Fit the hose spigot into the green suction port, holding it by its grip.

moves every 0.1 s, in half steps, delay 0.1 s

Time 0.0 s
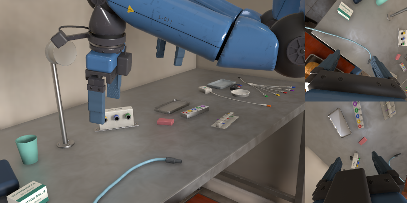C518 R511553521481598503555513418094e587524481 L475553403486597520520483597094e556519371

hold
R500504488502494503500
R497514472504484507492
R495522452509470511500
R493526437515456517492
R492532423520446518500 L502498499
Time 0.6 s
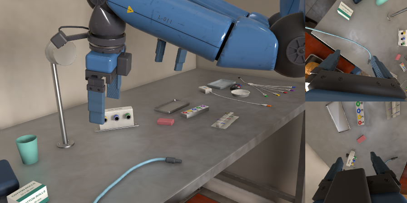C518 R510557511472596505570524433078e594527475 L474553404486597520520483597094e556519371

R494534415523442515492
R494534411523440512500
R493534409524438509492
R494534408525438504500
R496536410525440499492
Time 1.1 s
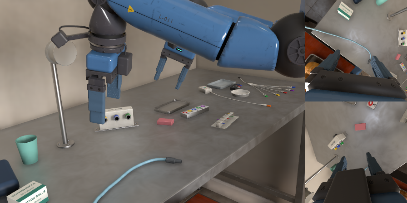C518 R508566487460591507591541489062e608529467 L475552403486597520520483597094e556519371

R496538410525440495500
R497536411524438490492
R500536414521438485500
R501538418519440482500
R502538425516440479500
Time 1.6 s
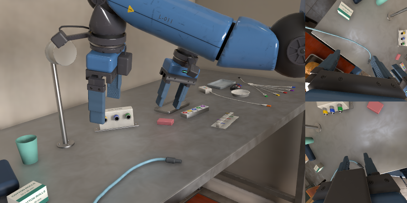C518 R507577463467594505583527549046e606529465 L475552403486597520520483597094e556519371

R503538431514440476500
R503540438510440473500
R504540444507440468500
R507538452502446468500
R506534459500454472500
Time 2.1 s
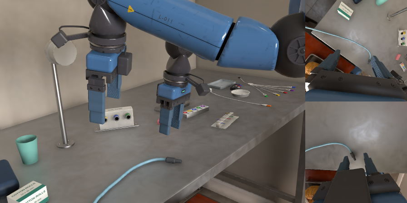C518 R508588446491600502547503588046e592526461 L475552403486597520520483597094e556519371

R505530469498468480500
R502528476498484489500
R501520486
R501508495
hold
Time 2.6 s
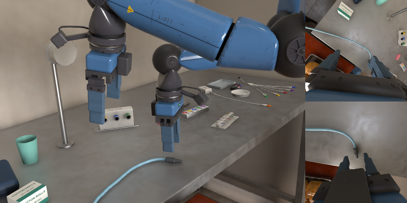C518 R509595441500600500533500594046e586524459 L475553403486597520520483596094e556519371

hold
hold
R492516502
R488534503
R488544503
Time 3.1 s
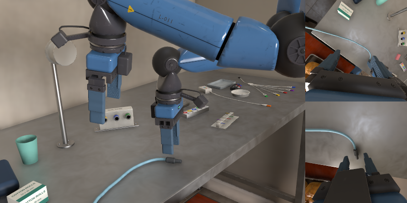C518 R508598441500600500533500594046e584524459 L475552403486597520520483597094e556519371

R490546503
R495536503
R498520501499500503500
R500508500
hold
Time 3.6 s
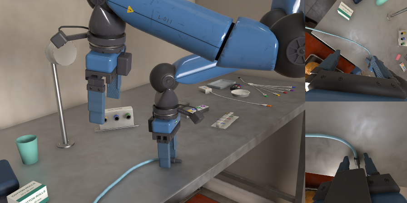C518 R506607441500600500533500594046e581522458 L474553403486597520520483596094e556519371

hold
R500500500500500500460
R500500500500500500460
R500500500500500500460
R500500500500500500462
hold
